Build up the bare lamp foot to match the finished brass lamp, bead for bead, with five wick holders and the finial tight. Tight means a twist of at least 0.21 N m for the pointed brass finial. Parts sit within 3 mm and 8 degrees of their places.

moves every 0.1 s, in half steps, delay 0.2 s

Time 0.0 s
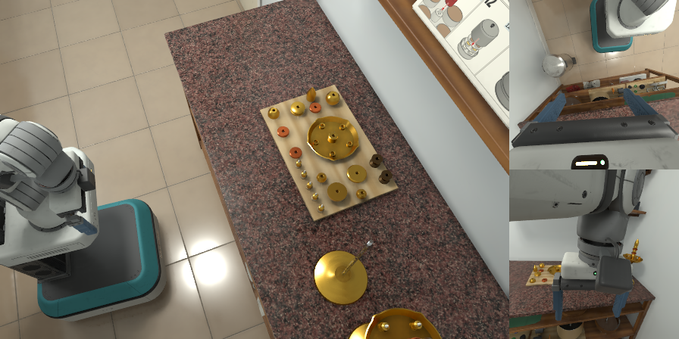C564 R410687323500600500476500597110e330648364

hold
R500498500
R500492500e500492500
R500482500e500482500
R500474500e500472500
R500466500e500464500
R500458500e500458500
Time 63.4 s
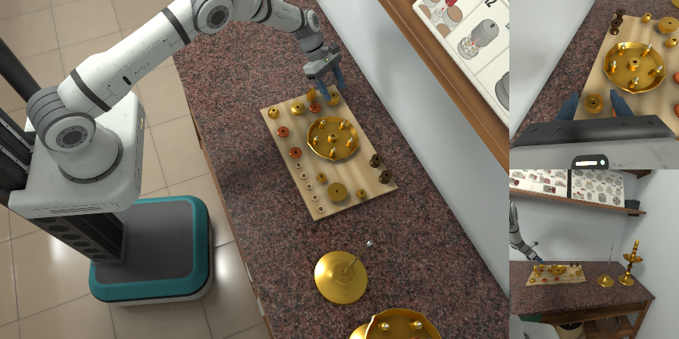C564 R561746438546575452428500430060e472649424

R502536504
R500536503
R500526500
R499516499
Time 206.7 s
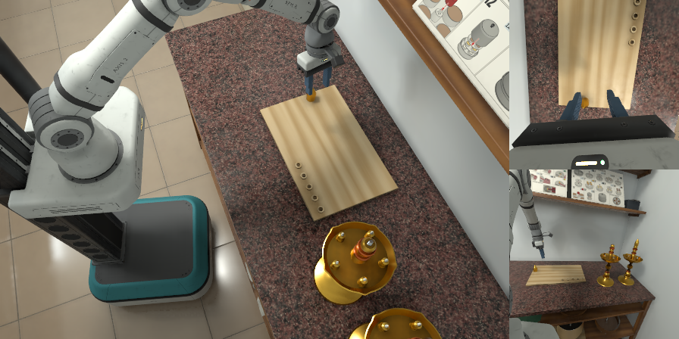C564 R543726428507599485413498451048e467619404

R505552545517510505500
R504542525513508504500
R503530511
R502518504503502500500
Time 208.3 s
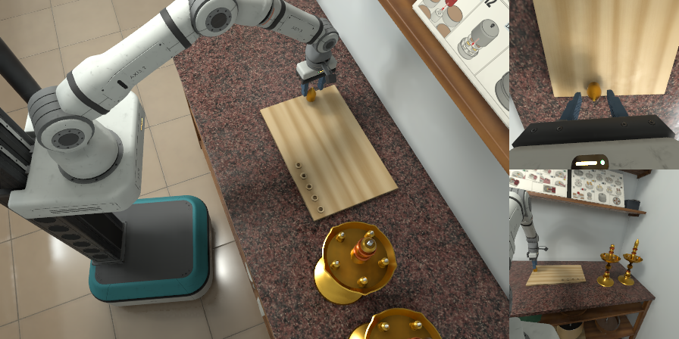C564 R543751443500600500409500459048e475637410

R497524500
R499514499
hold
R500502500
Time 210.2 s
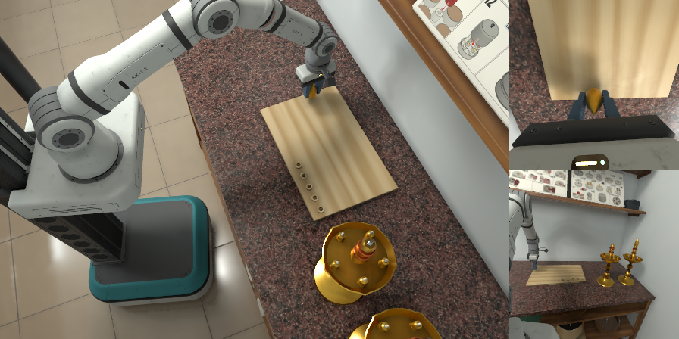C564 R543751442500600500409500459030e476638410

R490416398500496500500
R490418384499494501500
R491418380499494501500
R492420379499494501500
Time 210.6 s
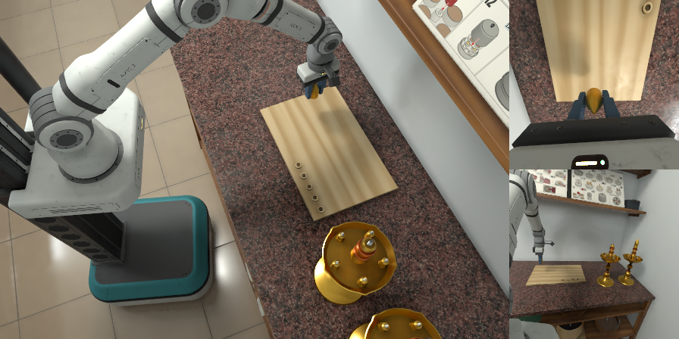C564 R541735427501600500410501457030e471622400

R491420377500494500500
R492422376500494500500
R495422376500494500500
R498424376499494501500
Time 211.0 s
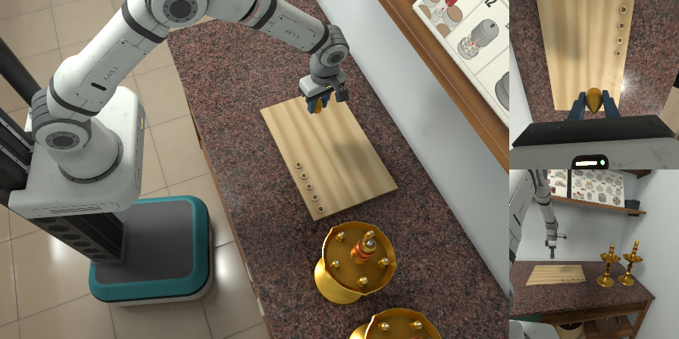C564 R540719403500600500412500453030e465608386

R501424375499494501500
R502426374499494501500
R504428372500492500500
R504430372500492500500
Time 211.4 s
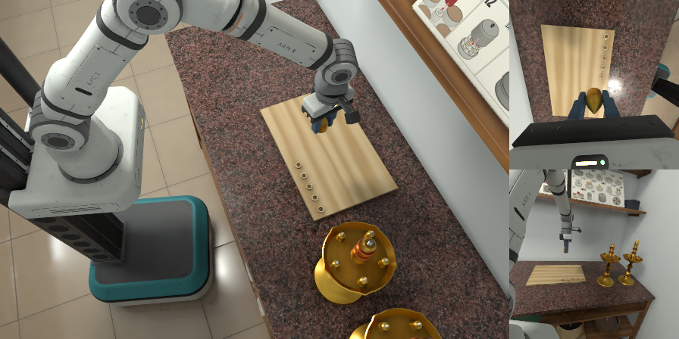C564 R539703377500600500414500450030e458600373

R506432372500492500500
R511436371500492500500
R513440368500490500500
R516446371500490500500
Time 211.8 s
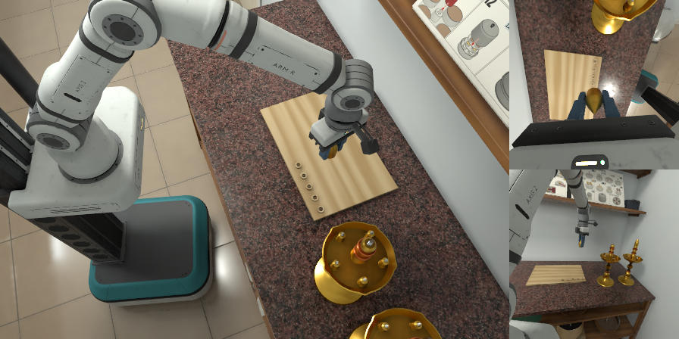C564 R540689351500600501417500445030e454597361

R518452375499488499500
R520464387497488500500
R520474399497488500500
R519486417500488500500
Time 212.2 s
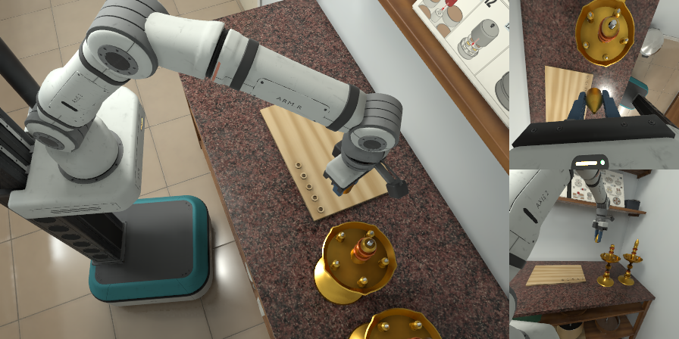C564 R543678324500600501421501439030e456600350

R516494433500488500500
R511502456500492500500
R509504473499494499500
R504504487
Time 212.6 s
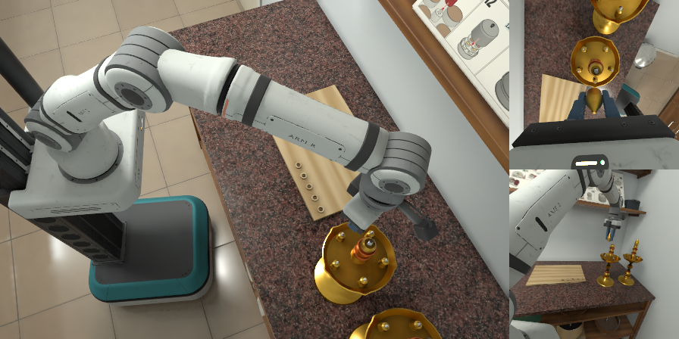C564 R547674306500600500426500432030e461608341

hold
hold
hold
hold
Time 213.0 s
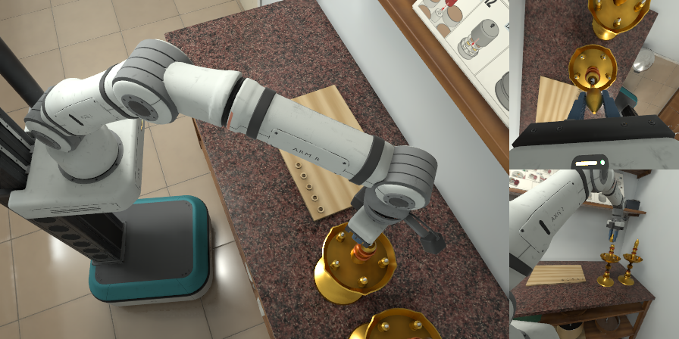C564 R548675303500600500428500430030e463610339

R505498494
R512498490
R518500484
R519502482
R512504487
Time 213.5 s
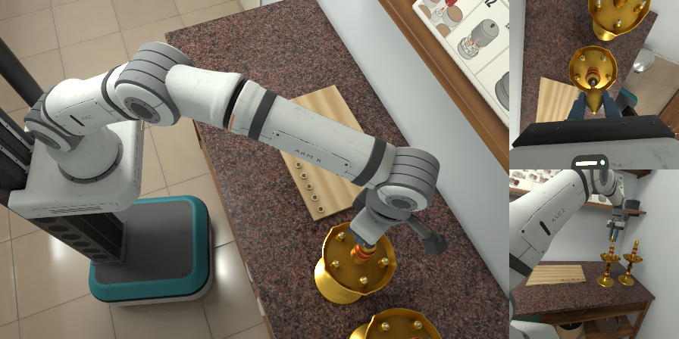C564 R549675302500600500428500430030e464612339

R505508494
R500510500
R497512500
R499508499
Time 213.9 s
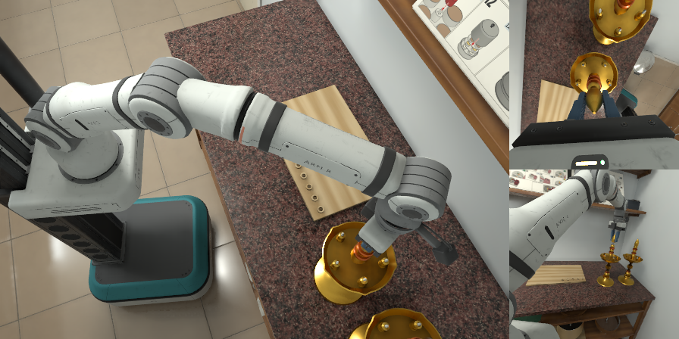C564 R552677299500600500428500430030e467616337

R500504500
hold
hold
hold
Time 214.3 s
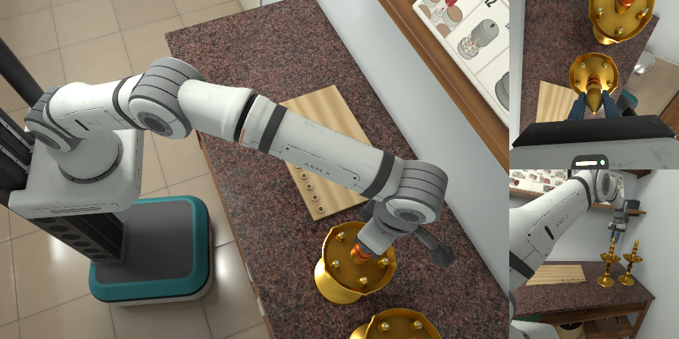C564 R552679299500600500428500430030e467616337

R500504500
R500508500500508500500
R497506500500544500500
R497502500500586500500
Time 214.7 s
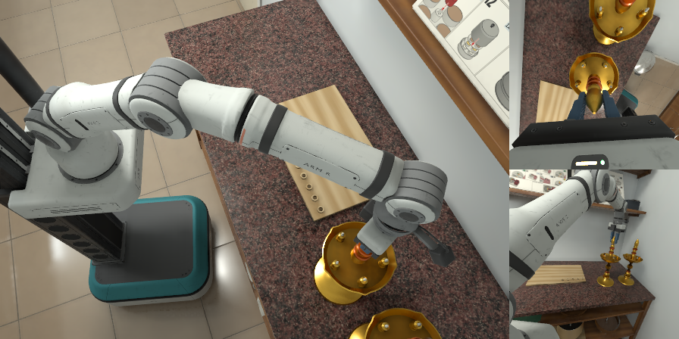C564 R552680299500600500428500431030e467616337

R497502500500608500500
R497502500500612500500
R497502500500612500500
R497502500500614500500
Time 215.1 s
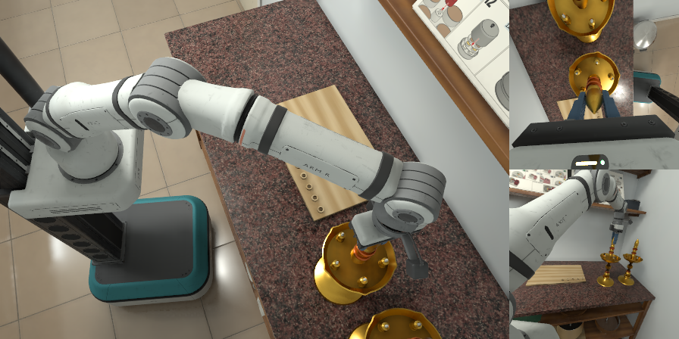C564 R552680299500600500402500483030e467616337

R497502500500614500500
R496502502500614500500
R496502502500612500500
R497502503500612500500
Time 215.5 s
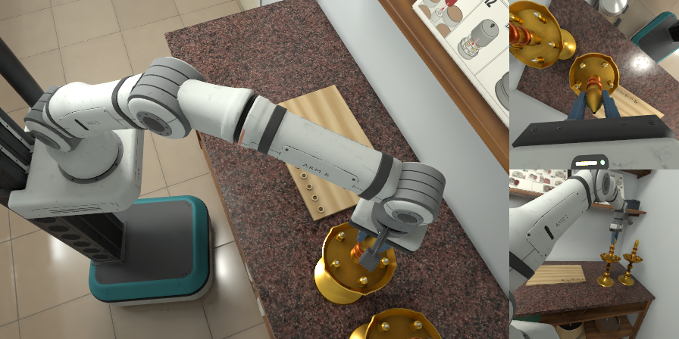C564 R551680299500600500419500559030e467616336

R497502503500614500500
R497502503500614500500
R497502503500614500500
R497502503499612501500
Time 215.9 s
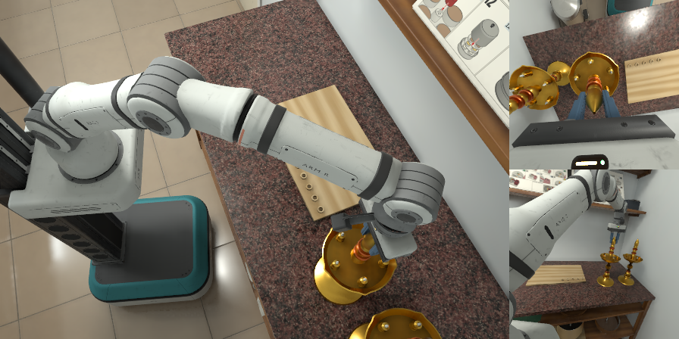C564 R551680299500600500486500599030e467616337

R497502503499612501500
R497502503500614500500
R499502504500614500500
R499502504501614501500
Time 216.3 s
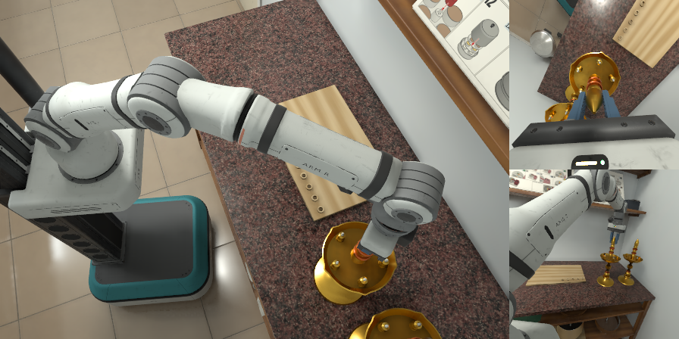C564 R551680299500600500561500579030e467616337

R500502503501612501500
R500502503500612500500
R500502503499614501500
R500502503499614501500
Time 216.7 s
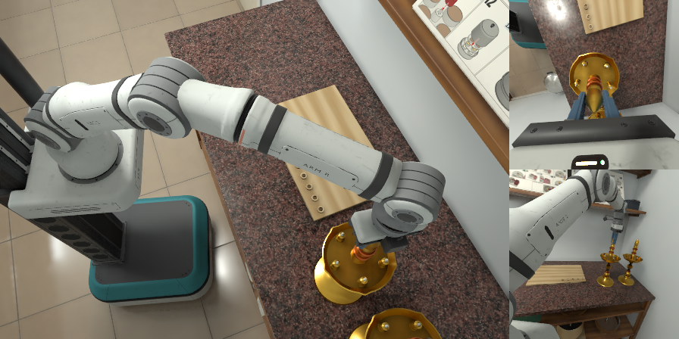C564 R551680299500600500599500511030e467616337

R500502503500612500500
R500502503500612500500
R499502501500614500500
R500502500500614500500
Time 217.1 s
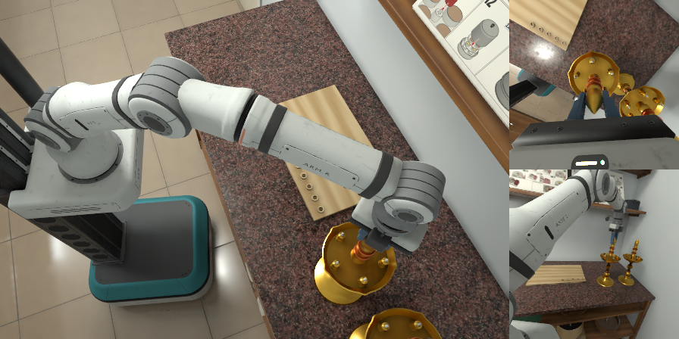C564 R552680299500600500577499436030e467616337

R500502500500614500500
R500502500500606500500
R500502500500568500500
R499502501500528500500
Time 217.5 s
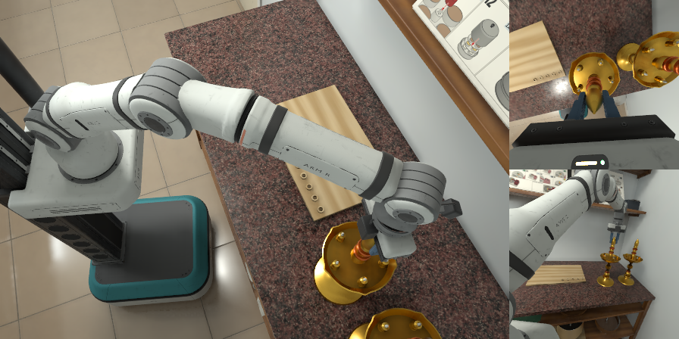C564 R552680299500600500507500400030e467617337

hold
hold
R500498500500500500500
hold
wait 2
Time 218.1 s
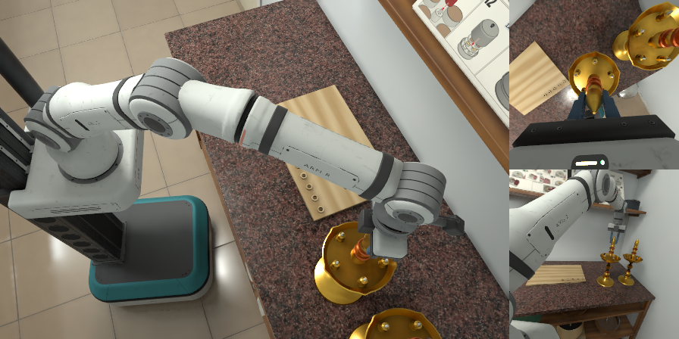C564 R552680299500600500485500401030e467617337

R499500501500452500510
R499502501500406500508
R499502501500386500500
R500502500500386500500
R500500500500384500500
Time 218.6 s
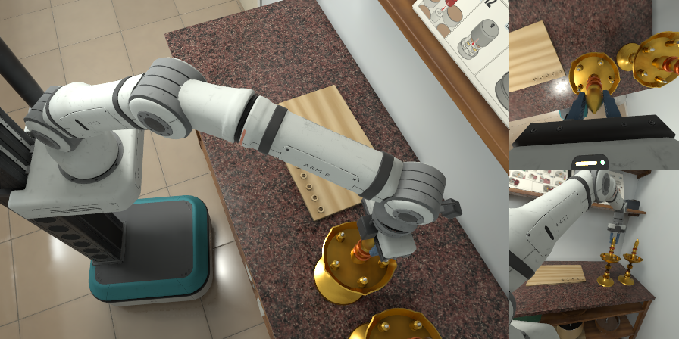C564 R552680299500600500527500404037e467616337

R500500500501384501500
R499500501501384501500
R499500499501384499500
R499498499501384499500
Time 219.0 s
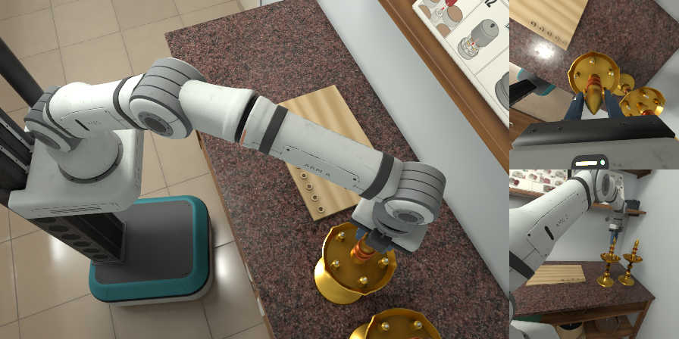C564 R552680299500600500588500453038e467617337

R497498500500384500500
R499500501500384500500
R499500501500384500500
R499498499500386500500
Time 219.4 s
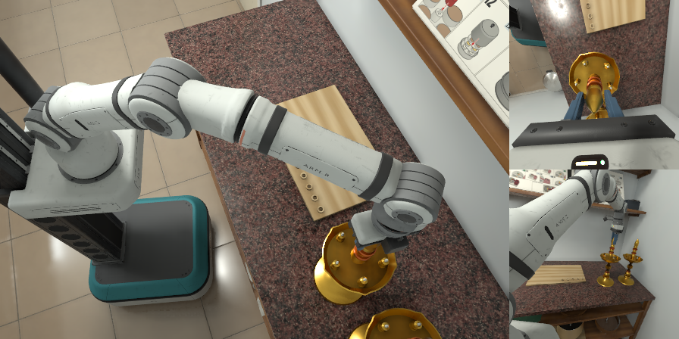C564 R551680299500600500594500533038e467616337

R499498499500386500500
R500498500500384500500
R500500500500384500500
R500500500500384500500
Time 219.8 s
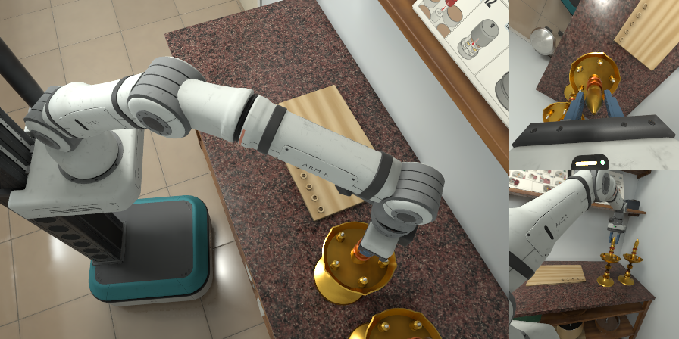C564 R551680299500600500540500592038e467616337

R500500500501384501500
R500498500501384501500
R500500500501386499500
R499500501501386499500
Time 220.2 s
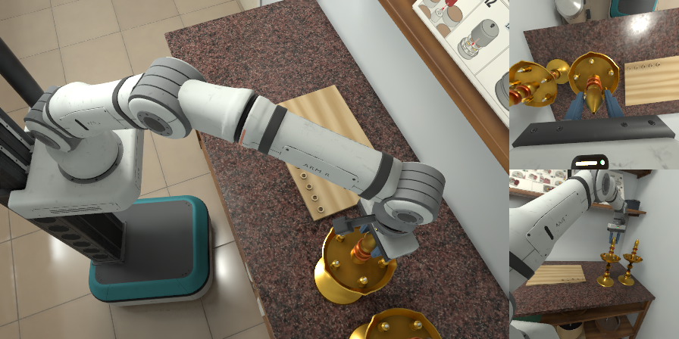C564 R551680299500600500460500592038e467616337

R497498500500384500500
R500498500500384500500
R500500500500384500500
R500500500500384500500
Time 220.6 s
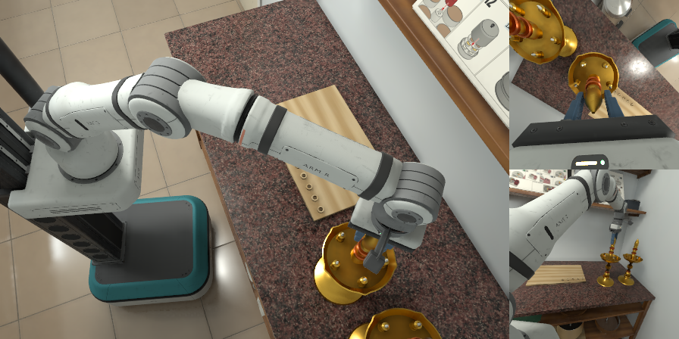C564 R551680299500600500406500533038e467616337

R500500500501384499500
R500500500501384499500
R499500499500400500481
R500498500500476500500
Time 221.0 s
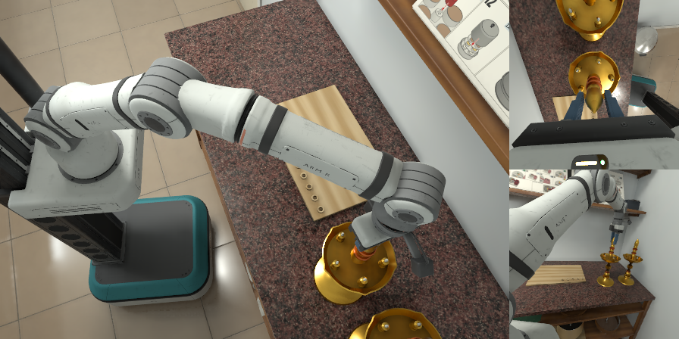C564 R551680299500600500411500454038e467616337

R500498500500560500500
R500500500500606500500
R500500500500616500500
R500500500500616500500
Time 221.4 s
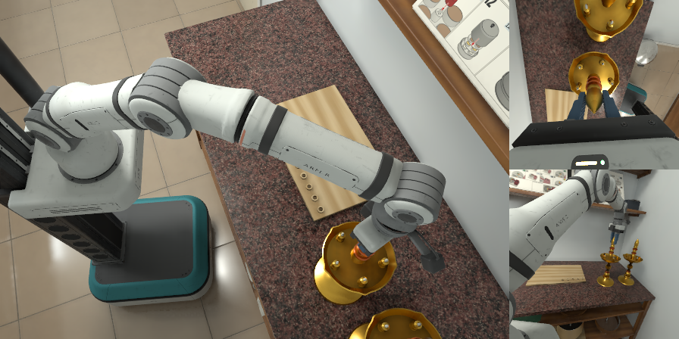C564 R551680299500600500412500453030e467616337

R499500501499616501500
R497500500499616501500
R497500500499616501500
R497500500500616500500
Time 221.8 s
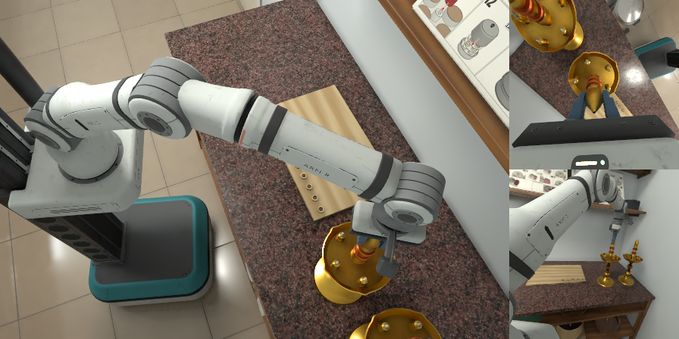C564 R552680299500600500405500533030e467616337

R497500500500614500500
R497500500500614500500
R497500500499616501500
R497500500499616501500
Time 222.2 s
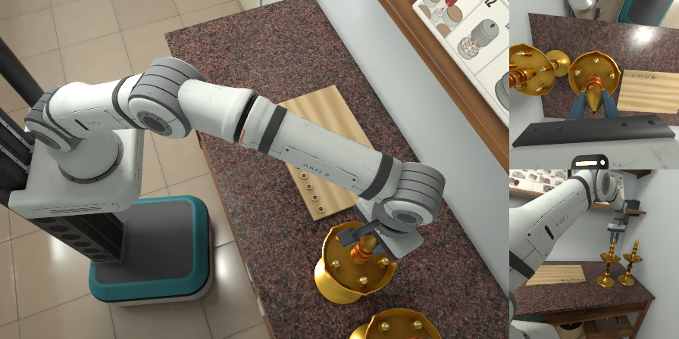C564 R552680299501600500459500591030e467616337

R497500500500616500500
R499500501500616500500
R497500503499616501500
R497500503499616501500
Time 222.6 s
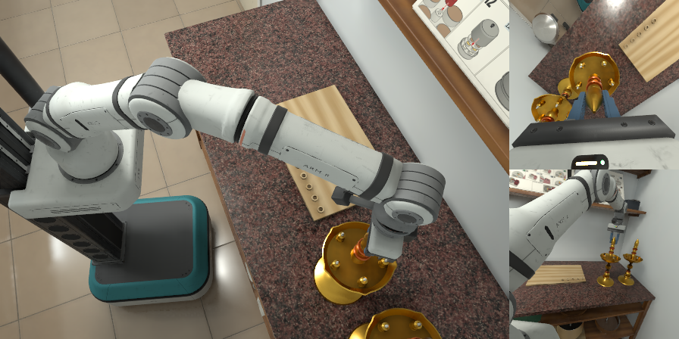C564 R552680299501600500539500592030e467616337

R497500503500616500500
R497500503500616500500
R497500503500614500500
R497500503500614500500
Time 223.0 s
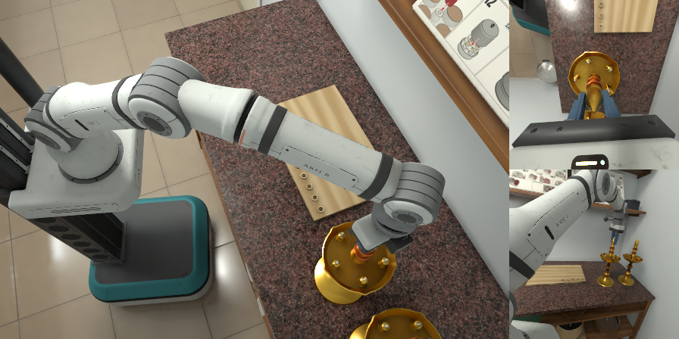C564 R552680299500600500594500534030e467616337

R499500501500616500500
R499500501500616500500
R499500501500616500500
R499500501500616500500
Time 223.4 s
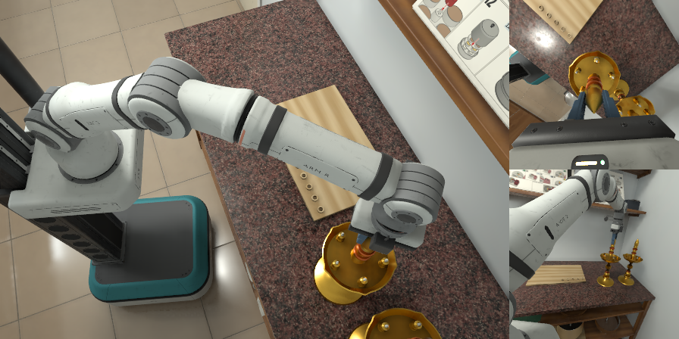C564 R551680299500600500589500455030e467616337

R499500501500616500500
R499500501500616500500
R499500501500608500500
R499500501500570500500
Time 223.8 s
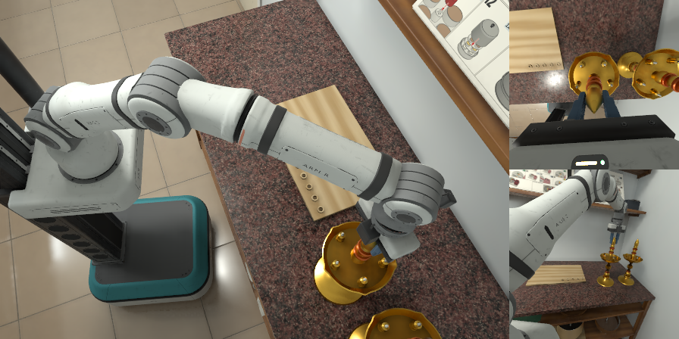C564 R551680299500600500528500404030e467616337

hold
hold
hold
R499500501501454501510
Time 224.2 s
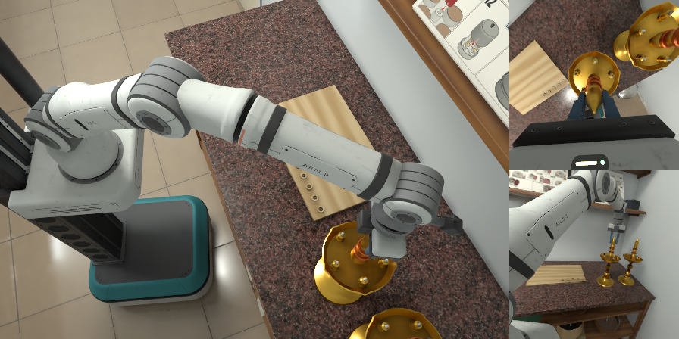C564 R551680299501600500487500401030e467616337

R499500501501408501508
R499500501500386500500
R500498500500384500500
R500498500500384500500
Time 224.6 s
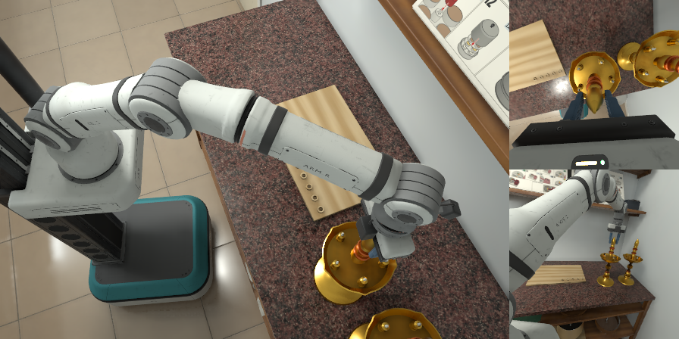C564 R551681299500600500527500404040e467616336

R500500500501384499500
R500500500501384499500
R500498500500384500500
R500498500500386500500
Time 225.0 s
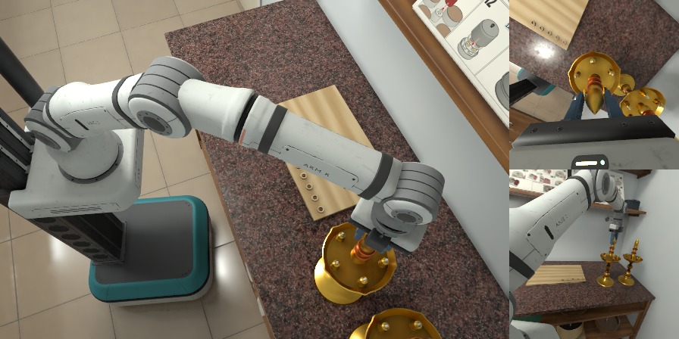C564 R551681299500600500589500454038e467616337

R500500500500386500500
R499498499500384500500
R499498499500384500500
R500500500501384501500
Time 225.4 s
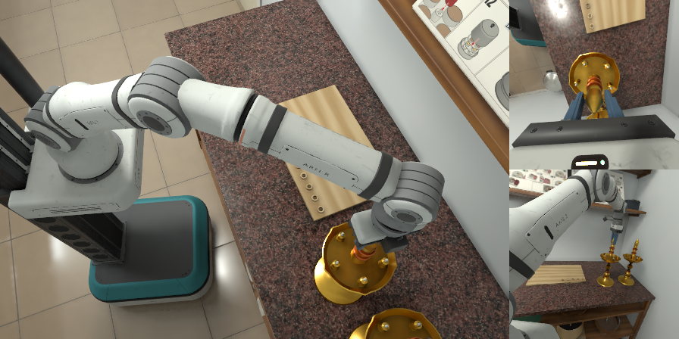C564 R551681299500600500594500533038e467616337

R500500500501386501500
R500500500500386500500
R499500501501384499500
R499498501500384500500
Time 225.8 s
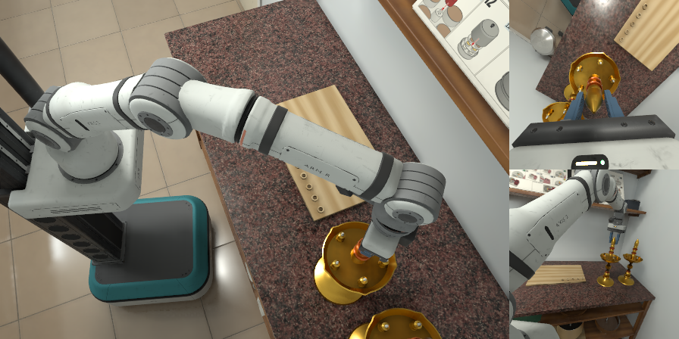C564 R551680299500600500540500591038e467617337

R500498500500384500500
R500500500500384500500
R500500500500386500500
R499500499500386500500
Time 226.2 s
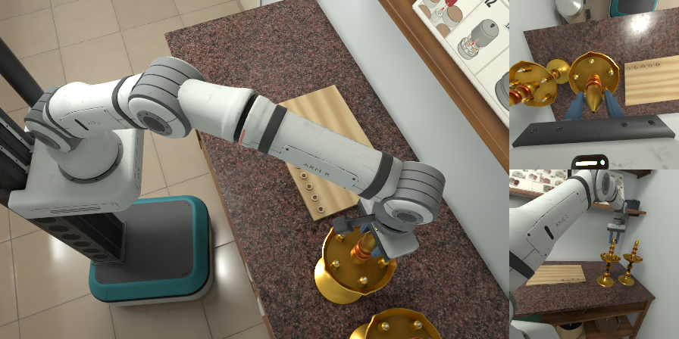C564 R551680299500600500460500592038e467616337

R500498500500384500500
R500500500500384500500
R500498500501384499500
R500500500503386500500
